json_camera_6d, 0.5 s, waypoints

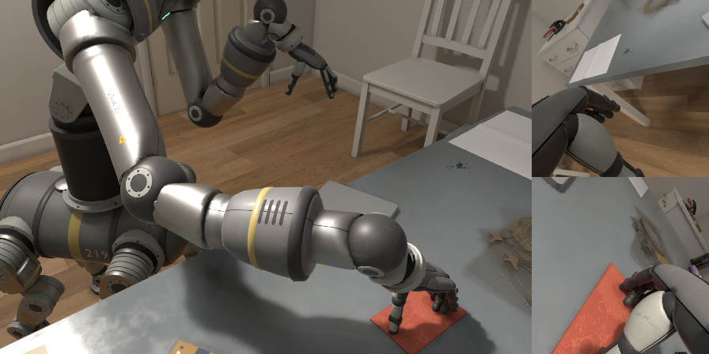R 222 198 678, 12 88 45, 82 -34 46, 75, tips 12 -9 103, 18 86 105, 3 70 105, -10 71 102, -23 76 91. L 103 -196 1071, 0 82 57, -99 -9 12, 81, tips 13 10 103, 18 -89 104, 3 -89 105, -11 -90 102, -24 -88 86. Camera 559, 0 -82 -57
{"right": {"position": [0.222, 0.198, 0.678], "rotation": [-0.557, -0.317, 0.767, 0.822, -0.342, 0.455], "gripper": 0.075, "thumb": [0.012, -0.009, 0.103], "index": [0.018, 0.086, 0.105], "middle": [0.003, 0.070, 0.105], "ring": [-0.010, 0.071, 0.102], "little": [-0.023, 0.076, 0.091]}, "left": {"position": [0.103, -0.196, 1.071], "rotation": [-0.150, 0.560, -0.815, -0.989, -0.089, 0.121], "gripper": 0.081, "thumb": [0.013, 0.010, 0.103], "index": [0.018, -0.089, 0.104], "middle": [0.003, -0.089, 0.105], "ring": [-0.011, -0.090, 0.102], "little": [-0.024, -0.088, 0.086]}}

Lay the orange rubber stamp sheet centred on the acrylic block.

{"right": {"position": [0.222, 0.203, 0.681], "rotation": [-0.559, -0.320, 0.765, 0.821, -0.343, 0.456], "gripper": 0.023, "thumb": [0.013, 0.030, 0.103], "index": [0.017, 0.066, 0.107], "middle": [0.003, 0.066, 0.104], "ring": [-0.010, 0.073, 0.102], "little": [-0.024, 0.076, 0.091]}, "left": {"position": [0.103, -0.196, 1.071], "rotation": [-0.150, 0.561, -0.814, -0.989, -0.091, 0.119], "gripper": 0.081, "thumb": [0.013, 0.010, 0.103], "index": [0.018, -0.089, 0.104], "middle": [0.003, -0.089, 0.105], "ring": [-0.011, -0.090, 0.102], "little": [-0.024, -0.088, 0.086]}}
